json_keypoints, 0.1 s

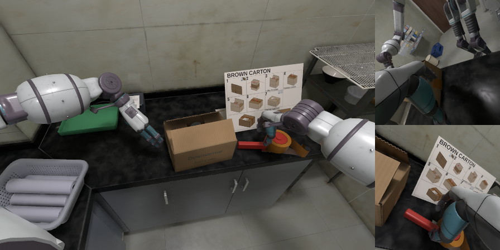R 761 -102 101, 1 0 -100, 94 33 1, 55, tips 21 20 153, 30 96 154, 6 96 154. L 587 377 102, 27 -15 -95, 40 91 -3, 119, tips 21 14 152, 30 -130 153, 6 -130 154. Base. Head 20 46. Camera 158 28 700, 65 24 -72, 35 -94 0
{"right": {"points": [760.5, -101.9, 221.3, 726.1, -113.9, 100.9, 796.8, -89.1, 101.6], "thumb": [20.8, 20.3, 153.4], "index": [30.0, 95.5, 154.4], "middle": [5.7, 95.7, 154.3]}, "left": {"points": [554.6, 394.7, 216.5, 614.9, 440.6, 100.3, 558.8, 313.4, 104.2], "thumb": [21.4, 13.7, 151.8], "index": [29.6, -129.9, 153.5], "middle": [5.9, -130.2, 154.4]}, "base": [0.0, 0.0, 0.000], "head": [0.358, 0.799]}

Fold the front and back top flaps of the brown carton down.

{"right": {"points": [759.9, -102.0, 221.8, 725.6, -114.0, 101.5, 796.4, -89.1, 102.2], "thumb": [20.9, 20.4, 153.4], "index": [29.7, 95.1, 154.1], "middle": [5.6, 96.1, 154.1]}, "left": {"points": [554.2, 393.0, 208.1, 614.6, 439.4, 92.2, 558.9, 312.1, 95.5], "thumb": [21.6, 13.5, 151.4], "index": [29.6, -129.8, 153.8], "middle": [5.8, -130.4, 154.8]}, "base": [-0.1, 0.1, 0.000]}
